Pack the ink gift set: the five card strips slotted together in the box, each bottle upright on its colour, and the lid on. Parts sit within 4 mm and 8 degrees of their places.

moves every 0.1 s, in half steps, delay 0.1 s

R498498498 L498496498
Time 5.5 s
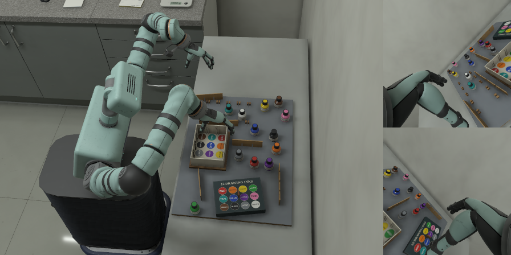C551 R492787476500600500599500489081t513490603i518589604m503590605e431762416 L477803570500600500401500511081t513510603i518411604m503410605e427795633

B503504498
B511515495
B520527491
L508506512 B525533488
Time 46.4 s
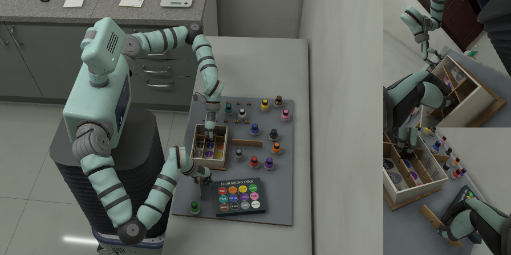C551 R473856469482598499598518507014t512526604i518553606m503553605e419820405 L484855522498599489511511599000t512466604i517456606m504455605e471801618

Rt500504500i500494500m501495500 Lt501495498i500504498m500502499
R500498502 L498500500t501500500i500501500m500501500
R500500502t500504500i500494500m500494500 Lt500501500i500499500m500499500
R500500502t500504500i500493499m500494499 L498496502t500501500i500498500m500498500
R502500500t500504500m500494499 L498488502t500502500i500497500m500497500
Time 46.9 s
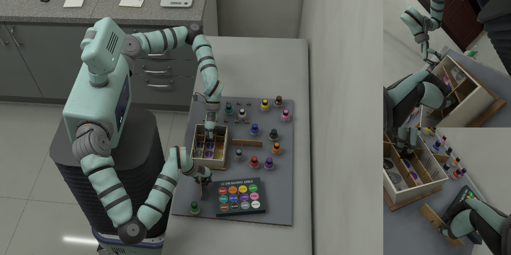C551 R473856469482598499598518507006t513530604i518548606m504548606e419820405 L484856522498599489511511599001t513468604i518455606m503454605e471801618

R502498500t500504500i500495500m500495500 L498476500t500503500i500497500m500497500
Rt500502499i499499499m500501500 L502454500t500506500i500493500m500495500
Rt501506497i499496498m500500499 L510440496t500504500
Rt501511496i499494497m500498498 L541454489504502499500t500503500i500496500
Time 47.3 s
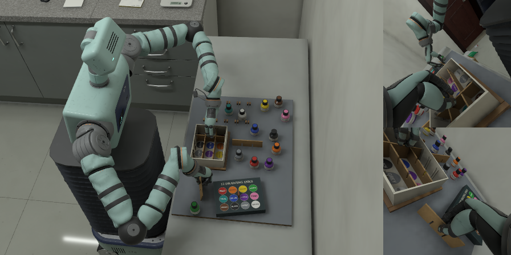C551 R474856469482598499598518507001t512531605i518544606m503545606e419820405 L484849522498599489511511599010t512472604i518450606m503450605e471798619

R498494500i499493497 L572478484506502499500
R500486500m500496498 L588490480508502499500
R500474502500496500500 L592494477508502497500
R499464504499482496500 L592496477508502497500
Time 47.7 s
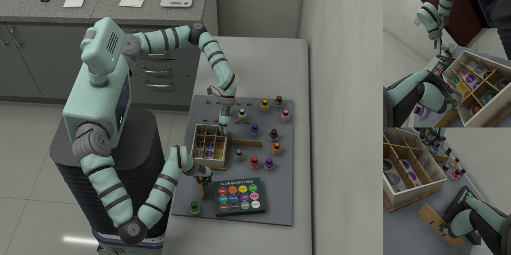C551 R474855469482598499598518507000t512533604i517544605m503545605e419820405 L501844518498600494513506599013t512473604i518447606m503448605e475795611

R497460505499470494500 L586498480508502497500
R497458509499464494500e499488496 L566500485506500497500
R498458512499464494500e504492499 L545504491506500497500
R499462518501464494500 L522502496
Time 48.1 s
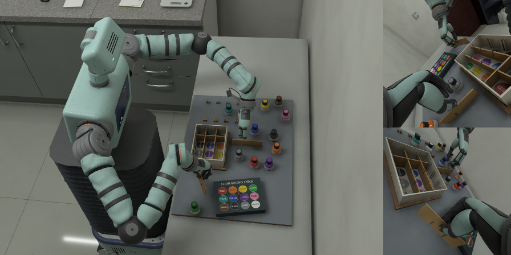C551 R474847470486599495595514526000t512533604i517544605m503545605e420816403 L517845515498600498514502599014t512473604i518447606m503448605e480795596

R502466524501464494500
R505470530501464494500
R505474534503464493500
R506482538503464493500
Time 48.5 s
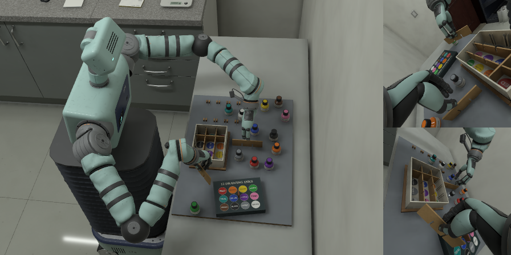C551 R475840474493599493585510552000t512533604i517544605m503545605e422814404 L520845514499600500515500599014t512473604i518447606m503448605e480795593

R506488539503464493500
R506492539503462495500
R506496539503462495500e521524527
R506496539503464493500
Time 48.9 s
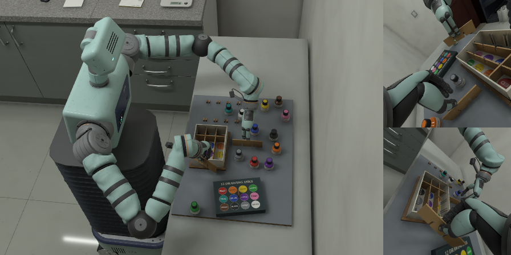C551 R477838484500600494564505577000t512533604i517544605m503545605e427816408 L520845514499600500515500599014t512473604i518447606m503448605e480795593

R504496540505464495500
R506498539505464495500
R506498538505464495500
R506496538505464495500
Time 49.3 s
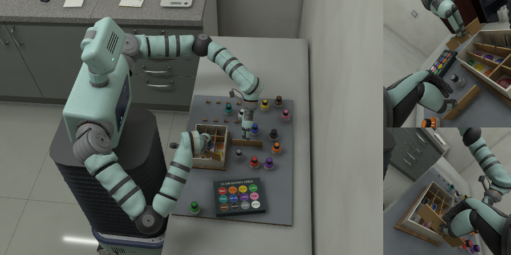C551 R479838492504600498544500590000t512533604i517544605m503545605e432820414 L520845514499600500515500599014t512473604i518447606m503448605e480795593

R506496538505466495500
R505498532506472497500e519514529
R504498522504480499500e514512524
R500496510502490500500
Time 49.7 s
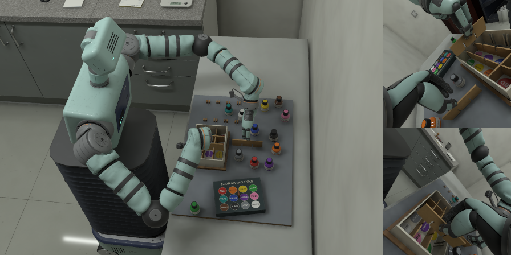C551 R481838499507600503520496598000t512533604i517544605m503545605e437823420 L520845514499600500515500599014t512473604i518447606m503448605e480795593

R498496502
R498498500500500498500
hold
hold
